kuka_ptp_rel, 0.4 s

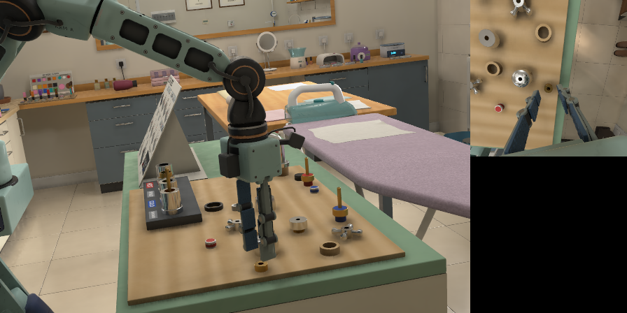R joints 56 55 43 80 -39 61 -26, 534 -298 61, 0 1 -100, 33 -95 -1, 43. Torso joints 377. Base. Camera 365 -1171 436, 16 96 -24, 98 -19 -10

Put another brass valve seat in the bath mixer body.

PTP_REL {A1 -0.06, A2 0.58, A3 -0.21, A4 -0.36, A5 -0.25, A6 -0.22, A7 -0.13}
